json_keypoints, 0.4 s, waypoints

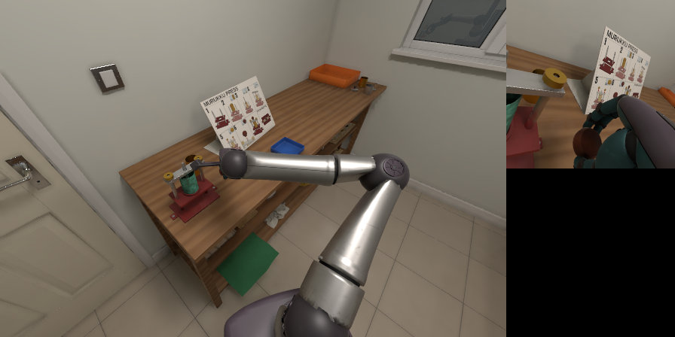R 564 95 140, 26 7 -96, 96 -11 25, 35, tips 16 20 124, 24 71 125, 6 71 125, -10 43 56, -22 42 51. Base. Camera 22 131 649, 71 -19 -68, -26 -97 0
{"arm": {"points": [533.0, 85.9, 255.8, 537.7, 97.5, 133.3, 591.0, 91.6, 147.3], "thumb": [16.0, 20.3, 124.2], "index": [23.7, 70.6, 125.4], "middle": [5.5, 70.8, 125.2], "ring": [-10.0, 43.0, 55.6], "little": [-21.8, 41.9, 50.9]}, "base": [0.0, 0.0, 0.000]}

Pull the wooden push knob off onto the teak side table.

{"arm": {"points": [562.5, 75.9, 163.3, 545.5, 78.7, 42.9, 585.2, 71.7, 43.8], "thumb": [16.0, 38.3, 120.2], "index": [22.1, 59.9, 122.7], "middle": [5.8, 62.2, 122.5], "ring": [-10.1, 42.8, 55.4], "little": [-21.2, 41.1, 51.2]}, "base": [0.0, 0.2, 0.000]}
